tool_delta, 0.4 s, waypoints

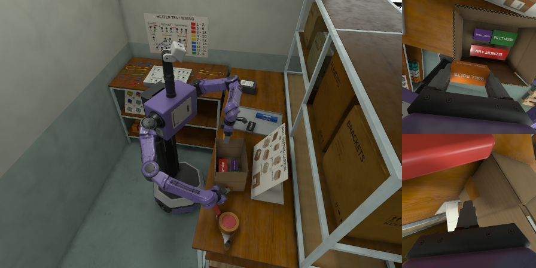R 138 1194 691, 57 59 57, -54 -25 80, 0. L 141 1014 953, -6 100 2, -11 2 -99, 75. Base. Camera 1276, -1 72 69, 100 1 0

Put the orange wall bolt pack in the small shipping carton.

R500500500 L498551558498507494494
